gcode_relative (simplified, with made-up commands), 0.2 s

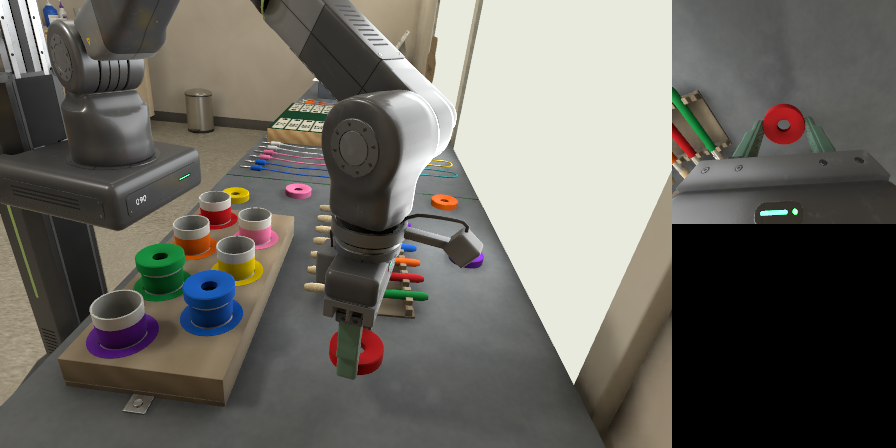R 632 -295 63, 1 0 -100, 0 -100 0, 58. Camera 693 -635 382, -23 86 -46, 95 30 7

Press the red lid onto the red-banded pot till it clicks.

G91 G1 X-29.2 Y22.0 Z24.9 A0.0 B0.0 C0.0 S42.6
